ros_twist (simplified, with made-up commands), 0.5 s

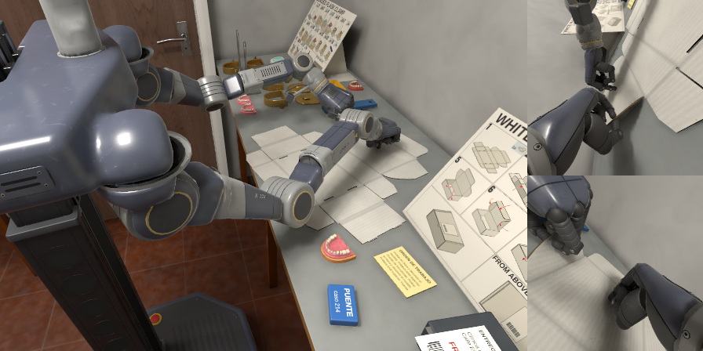R 733 96 15, 31 13 -94, 88 34 33, 0, tips 21 44 80, 18 45 123, 6 44 74, -10 40 66, -22 39 60. L 692 227 33, 48 -8 -87, -18 96 -19, 0, tips 19 -39 106, 19 -54 104, 6 -45 63, -10 -43 56, -22 -42 51. Base. Camera 108 -594 598, 26 74 -62, 93 -36 -3

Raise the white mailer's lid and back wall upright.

right_twist: {linear: {x: -0.078, y: -0.002, z: 0.105}, angular: {x: 0.03, y: -0.09, z: -0.02}}
right_gripper: {position: 0.000}
right_thumb: {thumb_x: 0.000, thumb_y: 0.000, thumb_z: 0.000}
right_index: {index_x: -0.005, index_y: 0.020, index_z: 0.010}
right_middle: {middle_x: 0.000, middle_y: 0.000, middle_z: 0.000}
right_ring: {ring_x: 0.000, ring_y: 0.000, ring_z: 0.000}
right_little: {little_x: 0.000, little_y: 0.000, little_z: 0.000}
left_twist: {linear: {x: 0.001, y: 0.003, z: -0.001}, angular: {x: 0.00, y: 0.00, z: 0.00}}
left_gripper: {position: 0.000}
left_thumb: {thumb_x: 0.000, thumb_y: 0.000, thumb_z: 0.000}
left_index: {index_x: 0.000, index_y: 0.000, index_z: 0.000}
left_middle: {middle_x: 0.000, middle_y: 0.000, middle_z: 0.000}
left_ring: {ring_x: 0.000, ring_y: 0.000, ring_z: 0.000}
left_little: {little_x: 0.000, little_y: 0.000, little_z: 0.000}
cmd_vel: {linear: {x: 0.000, y: 0.000}, angular: {z: 0.000}}
